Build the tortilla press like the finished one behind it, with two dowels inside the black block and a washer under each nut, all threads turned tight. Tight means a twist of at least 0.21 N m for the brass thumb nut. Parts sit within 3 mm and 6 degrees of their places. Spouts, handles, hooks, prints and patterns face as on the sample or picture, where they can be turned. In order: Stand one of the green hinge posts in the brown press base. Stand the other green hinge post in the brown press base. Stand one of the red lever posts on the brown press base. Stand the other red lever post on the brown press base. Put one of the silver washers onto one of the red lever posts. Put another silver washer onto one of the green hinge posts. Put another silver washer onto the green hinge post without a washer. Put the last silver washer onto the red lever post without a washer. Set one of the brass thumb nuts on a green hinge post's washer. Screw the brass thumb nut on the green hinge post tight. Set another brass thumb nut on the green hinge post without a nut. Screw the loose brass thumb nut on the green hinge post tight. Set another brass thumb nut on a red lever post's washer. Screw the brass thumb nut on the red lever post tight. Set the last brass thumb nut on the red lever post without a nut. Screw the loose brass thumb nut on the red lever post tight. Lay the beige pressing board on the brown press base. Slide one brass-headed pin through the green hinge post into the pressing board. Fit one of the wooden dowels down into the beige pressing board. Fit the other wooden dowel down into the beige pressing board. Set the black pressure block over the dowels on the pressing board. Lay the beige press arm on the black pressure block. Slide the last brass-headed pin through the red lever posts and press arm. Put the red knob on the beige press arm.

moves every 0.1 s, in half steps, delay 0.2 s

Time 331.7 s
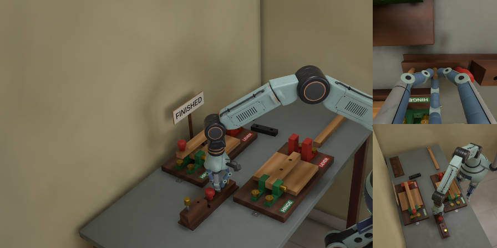C531 R505771584499600499406499467008t500489647i511507648m489506648e586677587

R500496500m514492491
R500490500t500510495i488493492
R500482500
R500476500i488493493
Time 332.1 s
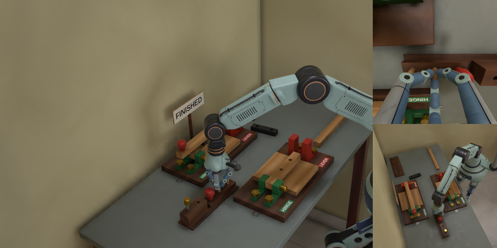C531 R505770584499600499406499467006t500489646i510506646m490505646e586677587

R504464500
R513448501
R542444505
R579456510
